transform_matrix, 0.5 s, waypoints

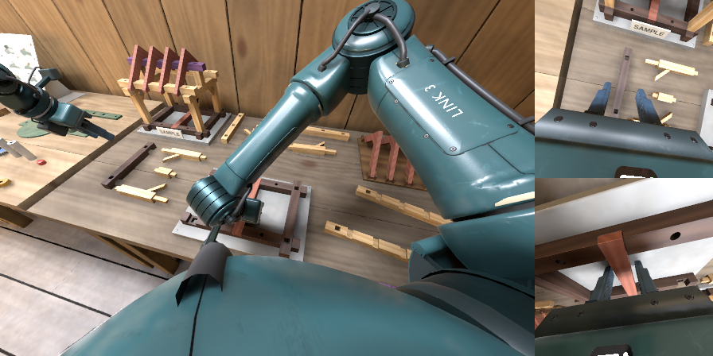R 363 -31 35, 42 -23 -88, 49 87 0, 38. L 653 331 143, 41 -23 -88, -49 -87 0, 44. Base. Head -15 48. Camera 105 -21 443, 65 -17 -74, -26 -97 0
right matrix: -0.768 0.488 0.416 0.363 0.428 0.873 -0.235 -0.031 -0.478 -0.002 -0.879 0.035; gripper: 0.038
left matrix: 0.767 -0.491 0.414 0.653 -0.434 -0.871 -0.229 0.331 0.473 -0.004 -0.881 0.143; gripper: 0.044
base: 0.000 0.000 0.000
head: -0.263 0.838

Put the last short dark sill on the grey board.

right matrix: -0.719 0.570 0.398 0.365 0.530 0.820 -0.217 -0.041 -0.450 0.055 -0.891 0.083
left matrix: 0.767 -0.491 0.413 0.652 -0.434 -0.871 -0.229 0.333 0.472 -0.004 -0.881 0.090
head: -0.261 0.837
